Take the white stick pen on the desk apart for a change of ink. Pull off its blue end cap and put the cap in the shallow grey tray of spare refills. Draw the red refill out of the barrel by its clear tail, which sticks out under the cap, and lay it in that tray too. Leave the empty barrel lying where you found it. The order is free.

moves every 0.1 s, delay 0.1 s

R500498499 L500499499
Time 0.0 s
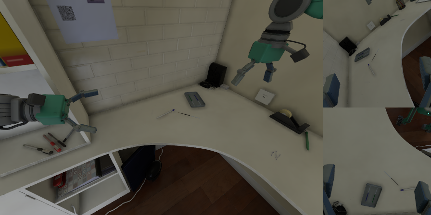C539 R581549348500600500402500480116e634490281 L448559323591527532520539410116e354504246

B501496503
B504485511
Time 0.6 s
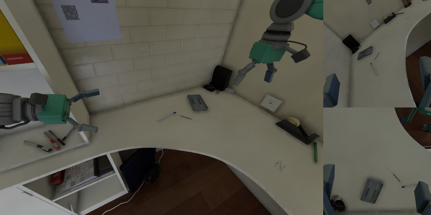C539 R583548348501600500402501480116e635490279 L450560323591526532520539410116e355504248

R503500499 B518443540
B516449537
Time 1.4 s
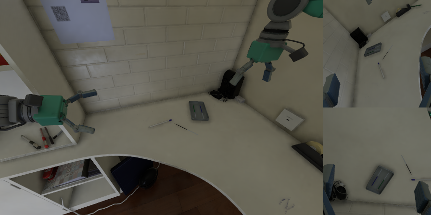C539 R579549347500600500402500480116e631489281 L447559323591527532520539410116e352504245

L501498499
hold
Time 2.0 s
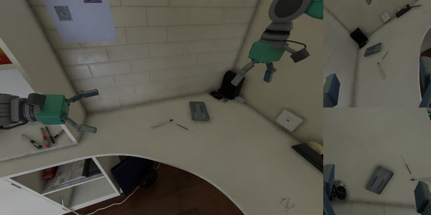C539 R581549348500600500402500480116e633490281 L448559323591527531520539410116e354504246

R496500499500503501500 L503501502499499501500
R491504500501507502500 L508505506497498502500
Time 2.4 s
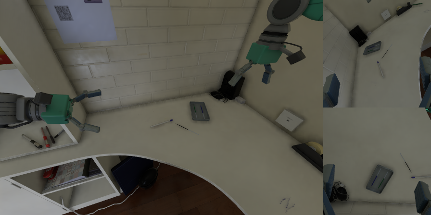C539 R579550348498600501401498487116e633489282 L451561325590530532521537409116e355503248

R473518503502524509500 L529521524491495508500
R472519503502525509500e493501509 L530522525490494509500
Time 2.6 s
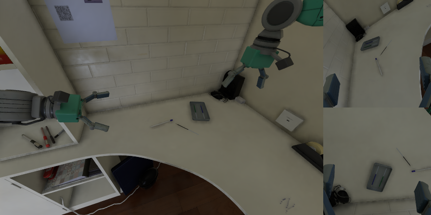C539 R572555349491600503401491507116e632489283 L458566331586538533522531407116e364501258

R480512501501517506500e495501507 L520514516493496506500e522499526
L507504505e500511508
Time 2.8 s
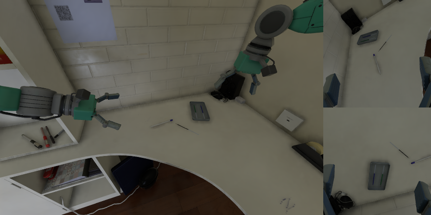C539 R568558350488599505403487519116e631489284 L462570334583544533523527407116e368499262

L499499499e489518500
R498498498501500500500 L497498498501499500500e489517498
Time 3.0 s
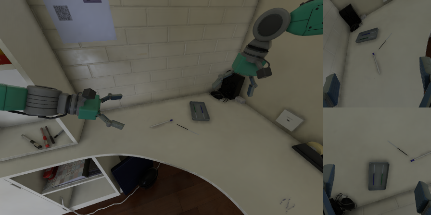C539 R567559350487599505403486521116e630489284 L463570335583545533523526406116e368501264

Le491516499
Le493515500
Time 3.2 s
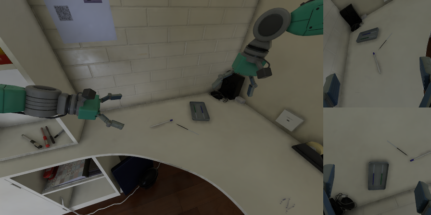C539 R567559350487599506403486522116e630489284 L463570335583545534524527407116e365506263

Le493515500
Le494514500
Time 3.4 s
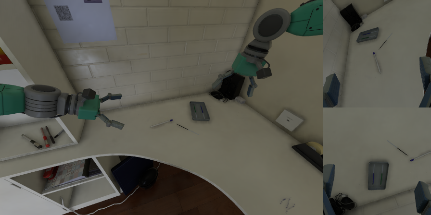C539 R567559350487599506403486521116e630489284 L463570335582545534524527407116e363509263

Le494515500
Le494516500
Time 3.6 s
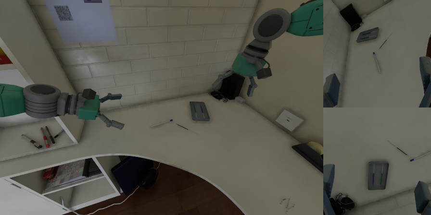C539 R567559350487599506403486521116e631489284 L463570335582545534524527407116e363510263

R499498499500501500460 L500500500500500500460e495515501
R489505500501509503460 L510507509496498503460e513501516
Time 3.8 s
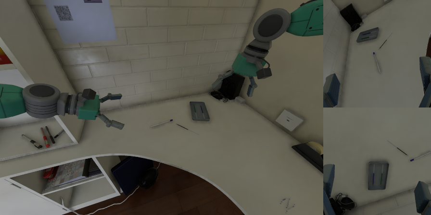C539 R567559350487599506403486522116e631489284 L463570335582545534524527407116e361513263

R476515502502520507460 L524518520492495507460e537483533
R469522504502527509500 L534524527489494510460e556474543
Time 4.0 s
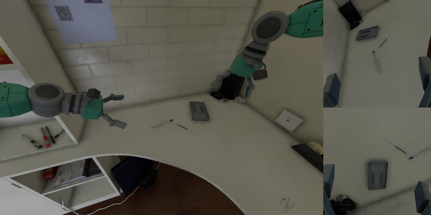C539 R563562351484598509408481534116e629489286 L468574339579551534525523406097e368511269

R468523505502528510500 L535526529489493511475
R467522504503528511460 L534525528489493511500
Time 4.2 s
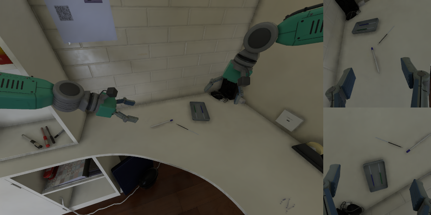C539 R558566351481597513415477548094e627488287 L473579344575557533527518405076e373509273

R467521503504529511460e474489513 L533524528489493511500
R467521503503529510460e466485513 L533524528489493510500
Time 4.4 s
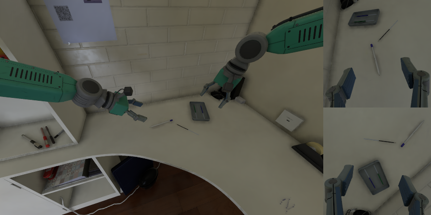C539 R549572353476595521433468567074e620484290 L482586351567567530531511406072e395503284

R467521503503528510460e455481514 L532524528489492510500
R469519503503526510470 L530524526490493510500
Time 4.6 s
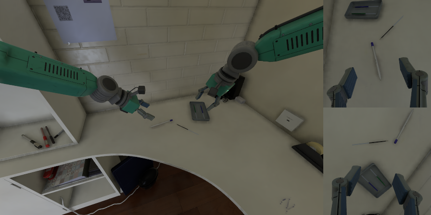C539 R544576353475593526445464576043e616482292 L487589356563572528534507406072e402502287

R472516502503524509500 L527519523491494509500
R479512501502518506500 L520514516494495507500e545515510
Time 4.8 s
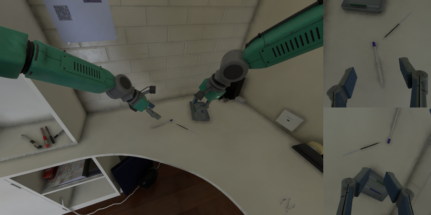C539 R536581354474591534467459585026e597474294 L495596362555580524539502408072e423504292

R486507500501511504500 L512508510497496504500e528513506
R493502499501506502500e474494500 L505503504499498502500
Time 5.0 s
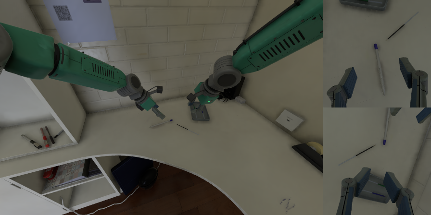C539 R534583355475590536475458587026e587471295 L498598365552582523541500409072e429507293

Re487498500
R499498499 L500498499500500500500
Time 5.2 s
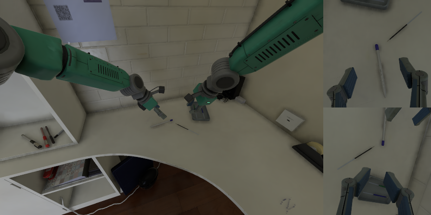C539 R533583355475589537478457588026e584469294 L499598365551583523542500409072e431507293

hold
hold
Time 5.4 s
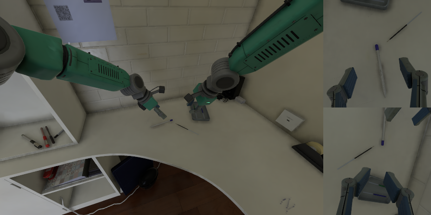C539 R533583355475589537478457588026e584469294 L499598365551583523542500409072e431507293

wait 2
R499498498 L499498498
R499497497 L499497497
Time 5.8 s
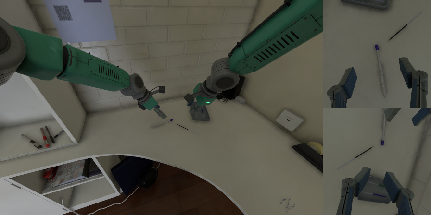C539 R533583355475589537478457587026e584469294 L499598365551583523541500409072e431507293

L499496498
hold
